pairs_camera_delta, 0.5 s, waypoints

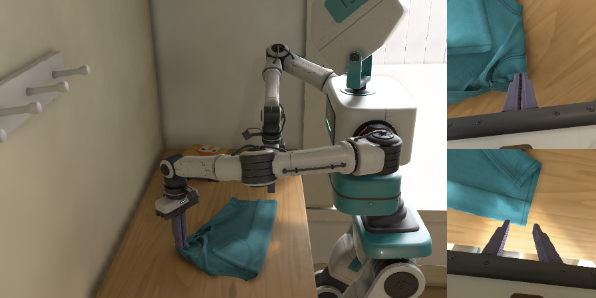R 167 126 1698, 3 92 40, 8 -40 91, 52. L -129 283 1467, 4 91 40, -67 32 -67, 4. Base. Camera 887, -4 -91 -40

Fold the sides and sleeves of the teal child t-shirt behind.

R: position x=+0 y=+0 z=+0 | L: position x=-5 y=+8 z=+4 rotation rx=+0.2 ry=+2.2 rz=+1.3 | base forward=+0 left=+0 turn_left=+0.0
